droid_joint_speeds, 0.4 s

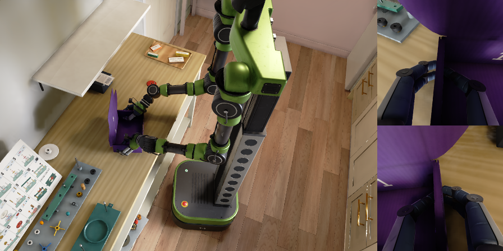R joints -2 -6 85 61 -50 41, 572 -127 889, 75 6 -66, 6 -100 -2, 6, tips 0 -11 145, 12 11 146, -12 12 146. L joints -12 -8 88 45 -36 59, 560 108 889, 75 10 -66, 7 -99 -7, 7, tips 0 12 143, 12 -12 145, -12 -11 144. Torso joints 771. Base. Camera 286 1043 2434, -5 -59 -80, -99 -4 9

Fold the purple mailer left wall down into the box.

[0.01, -0.02, 0.08, -0.05, -0.04, 0.08, 0.84, 0.000, -0.023, 0.001, 0.000, 0.028, 0.001, 0.000, 0.027, 0.001, 0.00, -0.02, 0.07, -0.05, -0.03, 0.07, 0.82, 0.000, 0.028, 0.005, 0.000, -0.029, 0.001, 0.000, -0.027, 0.005, 0.001, 0.000, 0.000, 0.000]
